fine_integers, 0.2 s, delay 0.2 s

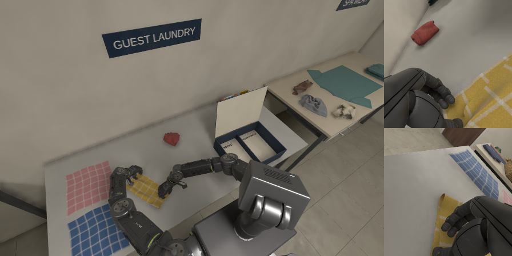R 422 132 21, 0 0 -100, -16 99 0, 24, tips 13 21 105, 17 58 105, 4 57 105, -10 58 102, -23 59 91. L 622 247 19, -2 -2 -100, -54 84 -1, 23, tips 13 -22 105, 18 -57 105, 4 -57 105, -10 -58 102, -23 -59 92. Base. Camera 51 213 1116, 54 -33 -77, -47 -88 5
42241,13209,2103,-2486,31294,-41,2372,1290,2097,10464,1745,5754,10498,365,5704,10508,-1036,5762,10178,-2318,5898,9142,62179,24688,1912,8830,-29864,244,2294,1271,-2159,10457,1775,-5690,10501,366,-5735,10499,-1037,-5753,10173,-2313,-5939,9154,0,0,0

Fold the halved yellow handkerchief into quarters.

42400,12837,6404,-2075,31324,-183,2365,1328,2021,10431,1743,5761,10497,368,5697,10511,-1013,5719,10163,-2296,5884,9127,61975,25044,5997,8891,-29830,101,2317,1211,-2079,10461,1778,-5683,10503,383,-5792,10546,-1080,-5695,10246,-2285,-5932,9138,2,0,-1
